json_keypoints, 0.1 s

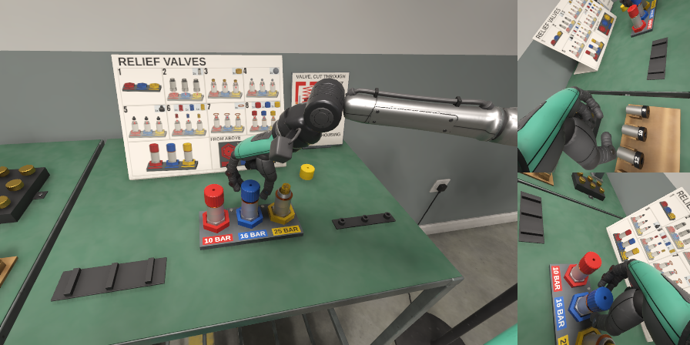R 486 -170 100, -1 -1 -100, 77 64 -1, 41, tips 14 19 124, 24 75 125, 6 75 125, -10 41 61, -21 40 55. L 521 361 152, 0 0 -100, -51 86 0, 13, tips 17 -27 107, 17 -67 108, 6 -43 74, -10 -41 66, -22 -40 59. Base. Head -22 31. Camera 150 -33 434, 71 -32 -63, -37 -93 6
{"right": {"points": [487.8, -169.5, 219.9, 462.9, -189.7, 100.3, 509.5, -150.8, 99.4], "thumb": [14.3, 19.1, 124.4], "index": [23.5, 74.9, 125.2], "middle": [5.7, 74.7, 125.3], "ring": [-9.9, 40.8, 61.0], "little": [-21.4, 39.6, 55.2]}, "left": {"points": [521.7, 361.0, 272.1, 512.9, 375.0, 152.0, 529.7, 346.4, 152.1], "thumb": [17.2, -27.0, 106.6], "index": [17.2, -67.0, 107.9], "middle": [6.3, -43.4, 73.8], "ring": [-9.6, -40.7, 65.7], "little": [-21.7, -39.6, 59.2]}, "base": [0.0, 0.0, 0.000], "head": [-0.380, 0.539]}

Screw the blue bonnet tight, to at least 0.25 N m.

{"right": {"points": [489.1, -170.7, 220.2, 473.1, -197.2, 100.3, 501.9, -143.5, 100.1], "thumb": [15.3, 19.1, 124.4], "index": [23.4, 74.5, 125.2], "middle": [5.7, 74.6, 125.3], "ring": [-9.9, 39.1, 64.1], "little": [-21.4, 39.5, 56.9]}, "left": {"points": [521.7, 361.0, 272.2, 512.9, 375.0, 152.2, 529.7, 346.4, 152.2], "index": [17.0, -66.8, 107.9], "middle": [6.3, -43.6, 73.2], "ring": [-9.6, -40.7, 65.2], "little": [-21.5, -39.6, 59.3]}, "base": [0.0, 0.1, 0.000], "head": [-0.378, 0.539]}
